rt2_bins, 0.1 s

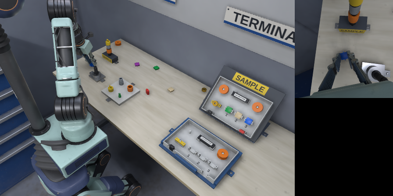R 399 441 32, 33 12 -94, 35 -94 0, 26. Base. Camera -221 -679 905, 50 52 -69, 71 -71 -1

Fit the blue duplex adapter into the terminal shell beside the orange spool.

0 128 126 143 128 130 121 255 128 128 128
